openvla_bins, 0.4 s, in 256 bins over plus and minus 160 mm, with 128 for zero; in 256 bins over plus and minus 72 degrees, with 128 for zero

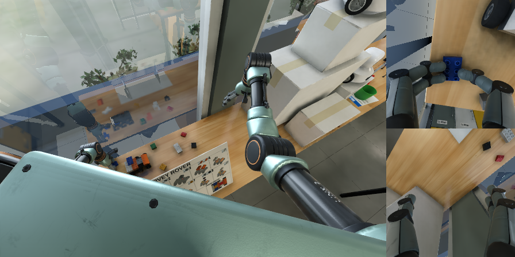R 222 -110 742, 0 49 87, -97 -21 12, 126, tips 0 -75 146, 12 74 147, -12 74 147. L -478 217 933, 0 49 87, 62 69 -38, 19, tips 0 21 129, 12 -15 131, -12 -15 131. Base. Camera 928, 0 -49 -87

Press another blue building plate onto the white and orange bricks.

128 128 128 128 128 128 255 128 128 128 128 128 128 128 128 128 131 114 101 128 123 118 9 128 127 128 128 129 128 128 129 128 128 128 128
